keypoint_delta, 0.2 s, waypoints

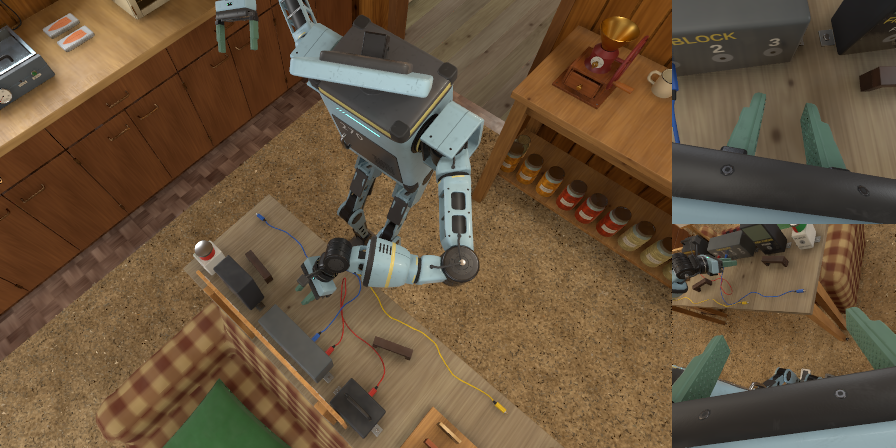R -321 861 1017, -4 66 -75, -88 33 33, 110. L -153 1218 395, -53 81 -24, -43 -1 90, 35. Base. Camera 1308, -4 89 46, 100 5 0

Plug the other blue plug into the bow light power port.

R500500500 L480503533498498530483499515 B500500500
